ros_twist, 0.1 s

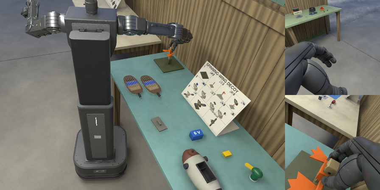R 433 -577 948, -7 25 -97, 96 29 0, 23, tips 12 19 104, 20 54 106, 5 54 105, -8 36 47, -18 35 43. L 659 564 1092, 58 -1 -82, -1 -100 0, 50, tips 12 -7 104, 20 -70 105, 6 -70 105, -8 -34 55, -18 -33 50. Base. Camera -1149 -142 1888, 73 -11 -67, -8 -99 8

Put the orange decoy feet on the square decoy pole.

right_twist: {linear: {x: -0.001, y: 0.001, z: -0.024}, angular: {x: 0.00, y: 0.00, z: 0.00}}
right_gripper: {position: 0.008}
right_thumb: {thumb_x: 0.000, thumb_y: 0.000, thumb_z: 0.000}
right_index: {index_x: 0.000, index_y: 0.000, index_z: 0.000}
right_middle: {middle_x: 0.000, middle_y: 0.000, middle_z: 0.000}
right_ring: {ring_x: 0.000, ring_y: 0.000, ring_z: 0.000}
right_little: {little_x: 0.000, little_y: 0.000, little_z: 0.000}
left_twist: {linear: {x: 0.000, y: 0.000, z: 0.000}, angular: {x: 0.00, y: 0.00, z: 0.00}}
left_gripper: {position: 0.050}
left_thumb: {thumb_x: 0.000, thumb_y: 0.000, thumb_z: 0.000}
left_index: {index_x: 0.000, index_y: 0.000, index_z: 0.000}
left_middle: {middle_x: 0.000, middle_y: 0.000, middle_z: 0.000}
left_ring: {ring_x: 0.000, ring_y: 0.000, ring_z: 0.000}
left_little: {little_x: 0.000, little_y: 0.000, little_z: 0.000}
cmd_vel: {linear: {x: 0.000, y: 0.000}, angular: {z: 0.00}}
